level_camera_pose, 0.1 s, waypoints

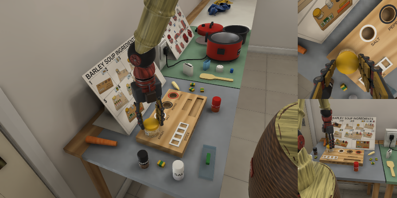R -42 530 528, 1 100 0, 94 -1 35, 58. Camera 618, -6 62 78, 100 9 0
R490632382501600500594499535058

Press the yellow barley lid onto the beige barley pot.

R490632382501600499594499535070
